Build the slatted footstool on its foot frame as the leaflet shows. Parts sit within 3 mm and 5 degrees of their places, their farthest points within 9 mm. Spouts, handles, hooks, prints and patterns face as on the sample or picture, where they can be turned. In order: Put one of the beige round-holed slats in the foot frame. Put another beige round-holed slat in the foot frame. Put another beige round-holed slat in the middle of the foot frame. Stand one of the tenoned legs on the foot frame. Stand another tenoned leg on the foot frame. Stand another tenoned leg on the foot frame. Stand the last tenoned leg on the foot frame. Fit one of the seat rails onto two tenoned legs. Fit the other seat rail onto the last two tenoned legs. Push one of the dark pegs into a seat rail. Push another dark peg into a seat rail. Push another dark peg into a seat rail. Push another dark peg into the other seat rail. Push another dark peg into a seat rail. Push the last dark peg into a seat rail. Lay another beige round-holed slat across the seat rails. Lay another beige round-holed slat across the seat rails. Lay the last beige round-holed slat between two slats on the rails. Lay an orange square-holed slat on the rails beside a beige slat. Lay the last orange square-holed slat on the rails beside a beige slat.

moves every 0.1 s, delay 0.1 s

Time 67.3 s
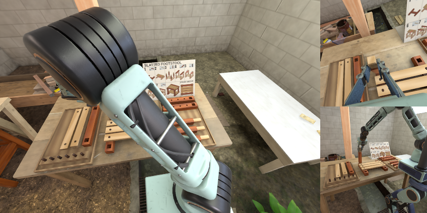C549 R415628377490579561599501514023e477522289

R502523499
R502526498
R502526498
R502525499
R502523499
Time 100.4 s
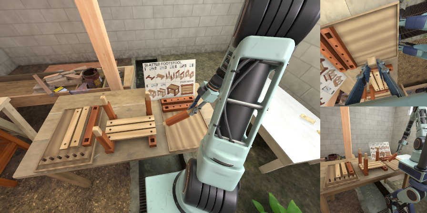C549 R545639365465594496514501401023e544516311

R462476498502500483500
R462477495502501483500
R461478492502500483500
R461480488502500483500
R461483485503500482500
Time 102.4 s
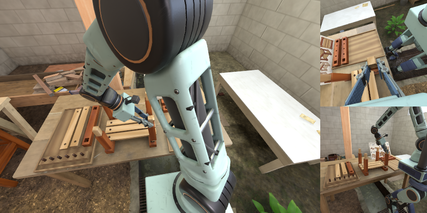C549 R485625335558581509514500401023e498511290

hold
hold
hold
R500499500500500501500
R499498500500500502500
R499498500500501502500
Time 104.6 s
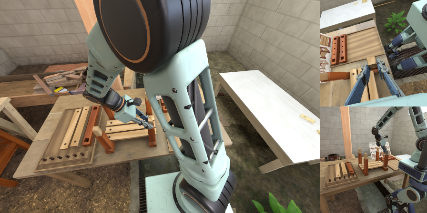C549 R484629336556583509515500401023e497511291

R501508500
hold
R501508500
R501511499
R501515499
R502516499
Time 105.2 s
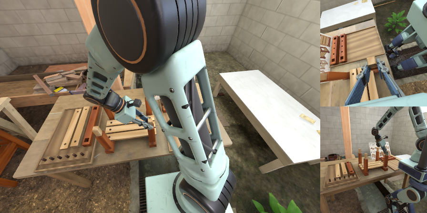C549 R484630336556583509515501401023e497512291

R502516499
R502514499
R501513499
hold
R501511499
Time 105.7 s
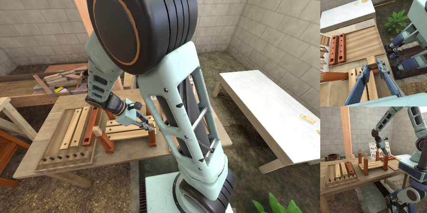C549 R485633335556582509515501401023e495513293

hold
hold
R500505500
R500501500499500501516
R500500500
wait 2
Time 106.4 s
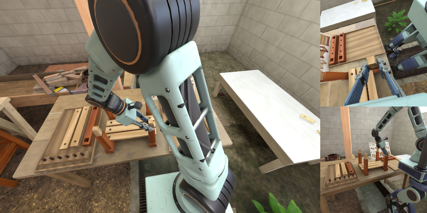C549 R485633335555583509515501401035e496512292

R499499500
R492493499
R484485498
R479480498
R478478500
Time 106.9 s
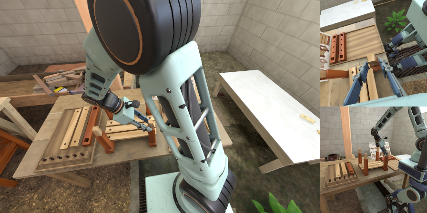C549 R482630335555583509515500401039e496512291

R485478510499500501500
R495479522499501503516
R509486535499501505500
R519493544499500507500
R526501547499500508500
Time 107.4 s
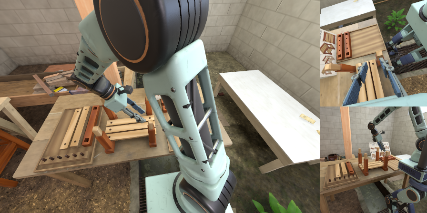C549 R477619344551585507515500401049e498511292

R529506547499500509500
R530511546499500509500
R530514544500500508500e515504521
R531517542500500508500
R531518541500499508500
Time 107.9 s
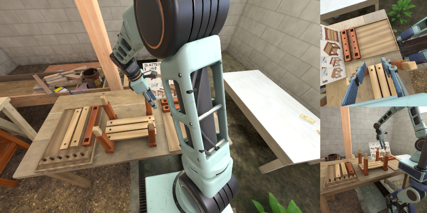C549 R493622369538593505514499401055e506513301

R530520541500499508500
R530522541500500508500
R531525540499500508500
R530525538499500508500
R530527538500500509500
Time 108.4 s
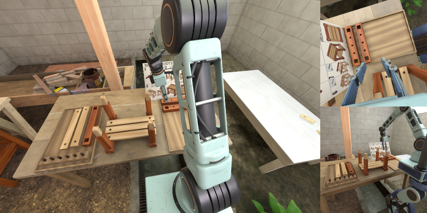C549 R510634391523597503514499401055e513520317

R528528536500500508500
R529530536500500508500
R528532536500500508500
R528533535500500508500
R525533532500500507500
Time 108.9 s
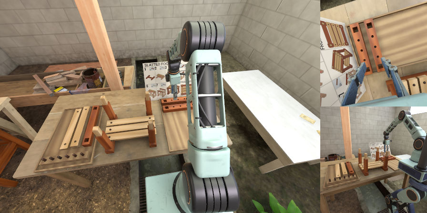C549 R526650411508600501514500401055e526535335

R521529526500500505500
R515524519
R508518511501500501500
R502513504
hold
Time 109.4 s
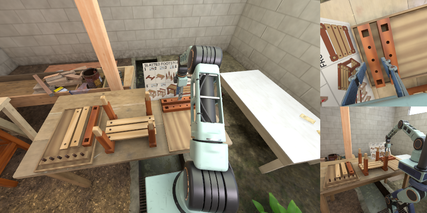C549 R537664423500600500514500401055e535553346

R499501500
R500500500
hold
hold
R500505500
R500511500
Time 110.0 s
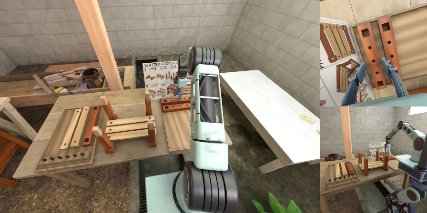C549 R537665424500600501514501401055e535554346

R500515500
R500516500
R500516500
R500514500
R500509500
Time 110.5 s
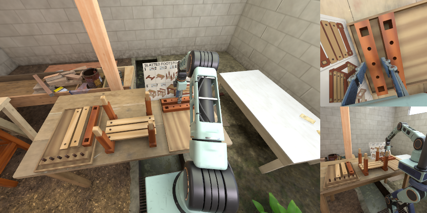C549 R537673424500600501514501401055e535558348

R500504500
R500501500
hold
R500500500500500500460
R500500500500500500460
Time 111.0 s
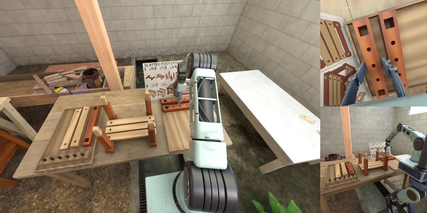C549 R537676424500600501514501401055e535559349

R500500500500500500460
R500500500500500500460
R500500500500500500490
R500500500500500500490
R500500500500500500490
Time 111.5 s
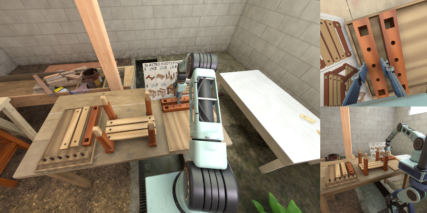C549 R537676424500600501514501401043e535559349

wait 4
R499488500
R497475500e503485493
R489462500
R481456499
R470456499500499500500
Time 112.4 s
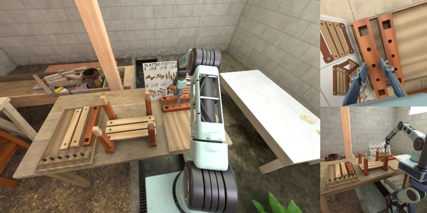C549 R535666424500600501514501401043e534554346

R463460497500497500500
R458465494500491500500
R457469492499486500500
R454471490499483500500
R455474488500482500500
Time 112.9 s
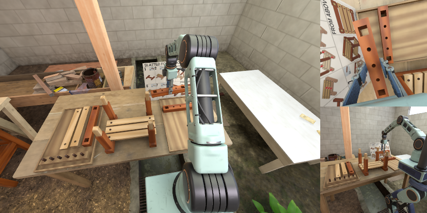C549 R514645421500600501527501404043e525542340

R454476486500481501500
R454477484500481501500
R455479482499482500500
R455480480499482500500
R455481478500481500500
